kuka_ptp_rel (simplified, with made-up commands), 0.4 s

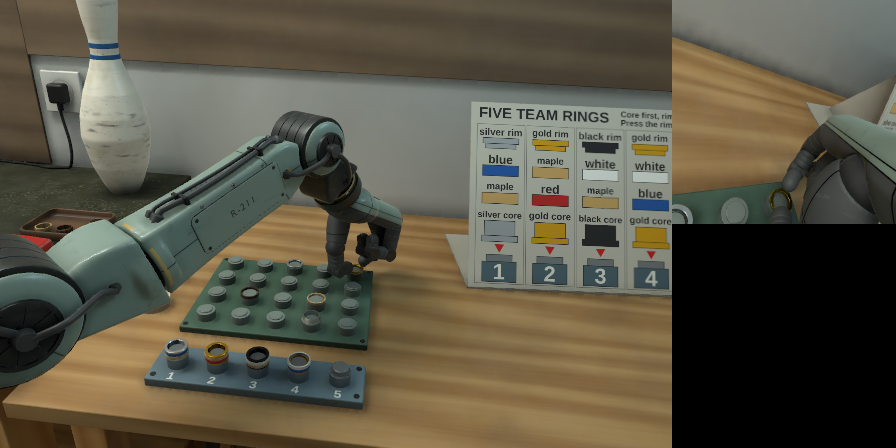R joints 46 26 83 -2 -72 4, 552 -481 23, 0 0 -100, 64 -77 0, 9, tips 22 35 129, 24 74 131, 8 53 80, -13 49 71. Torso joints 661. Camera -109 -392 414, 90 -7 -42, -6 -100 4

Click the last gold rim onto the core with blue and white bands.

PTP_REL {A1 0.00, A2 0.15, A3 0.74, A4 0.01, A5 -0.89, A6 -0.04}
GRIP(0.0)
SET_middle({middle_x 0.0, middle_y 1.0, middle_z -0.6})
SET_ring({ring_x 0.0, ring_y 1.0, ring_z -2.1})
